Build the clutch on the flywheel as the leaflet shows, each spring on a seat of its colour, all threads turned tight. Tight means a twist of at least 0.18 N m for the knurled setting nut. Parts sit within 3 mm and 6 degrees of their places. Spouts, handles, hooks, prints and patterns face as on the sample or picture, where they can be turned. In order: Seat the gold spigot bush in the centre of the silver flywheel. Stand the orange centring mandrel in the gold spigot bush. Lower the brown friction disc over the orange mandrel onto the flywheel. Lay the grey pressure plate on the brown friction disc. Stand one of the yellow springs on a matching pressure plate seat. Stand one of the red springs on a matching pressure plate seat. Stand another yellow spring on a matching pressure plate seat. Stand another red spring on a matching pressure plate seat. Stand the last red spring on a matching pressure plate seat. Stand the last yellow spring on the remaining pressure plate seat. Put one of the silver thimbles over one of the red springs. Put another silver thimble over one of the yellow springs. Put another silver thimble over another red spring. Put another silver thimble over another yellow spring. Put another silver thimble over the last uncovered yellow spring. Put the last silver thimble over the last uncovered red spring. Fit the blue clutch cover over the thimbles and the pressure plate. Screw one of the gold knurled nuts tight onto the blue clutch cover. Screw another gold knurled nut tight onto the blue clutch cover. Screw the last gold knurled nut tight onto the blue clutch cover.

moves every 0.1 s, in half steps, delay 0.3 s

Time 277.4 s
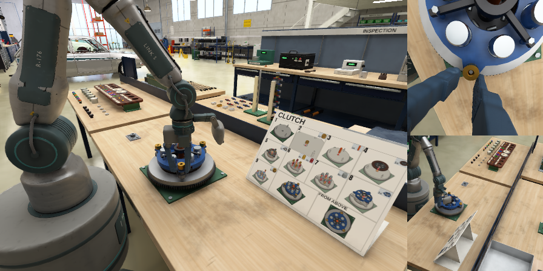C525 R483602396500600501599500511027e426464378

R498498542
R501498528
hold
R503496503
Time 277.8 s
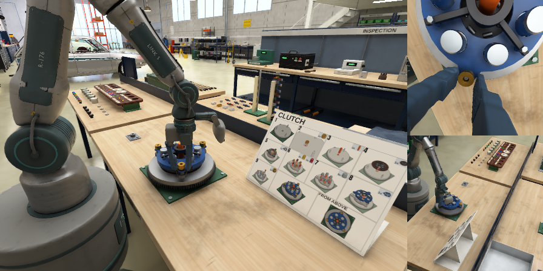C525 R483602401499600500599501512029e427464381

hold
hold
R496496501
R489496496
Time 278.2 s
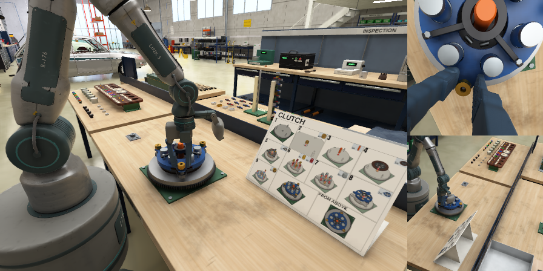C525 R483602404499600500599501511029e427465382

R491496484
R496498469
R498498459
R502498458
R507498473
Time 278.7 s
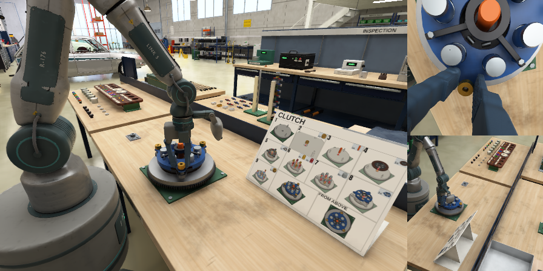C525 R482602404500600500599500511027e426464381

R512498491
R511498517
R503498533
R500498542
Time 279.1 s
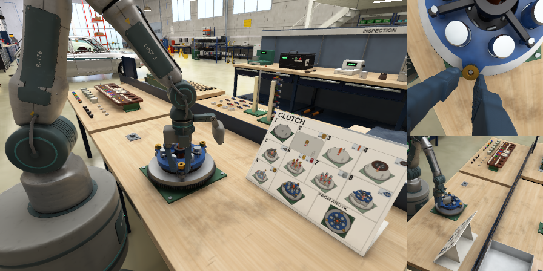C525 R483602396500600501599500511027e426464379

R498498542
R493498527
R488498509
R490496486
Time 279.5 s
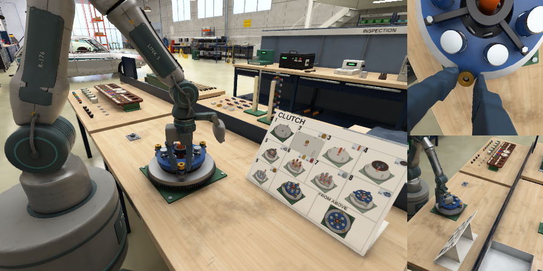C525 R483602401499600500599501512029e428464381

R494498468
R498498457
R500498458
R507498473
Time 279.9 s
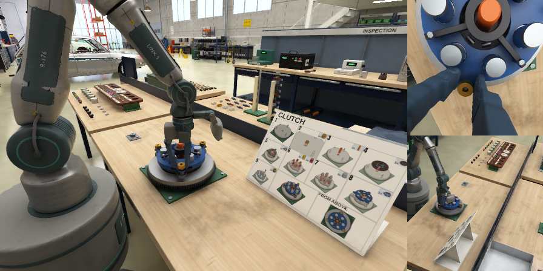C525 R482602404500600500599500512027e426464381

R513498494
R511498517
R501498532
R498498542
